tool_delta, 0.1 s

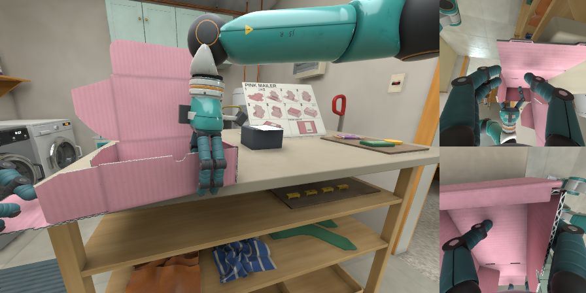R -37 134 289, -9 100 -2, 39 2 -92, 69, tips 0 -43 145, 12 43 147, -12 43 146. L -269 121 182, 64 71 29, -41 0 91, 38, tips 0 28 145, 12 -27 146, -12 -27 147. Base. Head -13 15. Camera 152, 0 25 97, 100 0 0

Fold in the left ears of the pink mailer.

R500497502500500500513t500487501i500500499m500500501 L500503501501500500502t500501500i500499500m500499500 B500500500
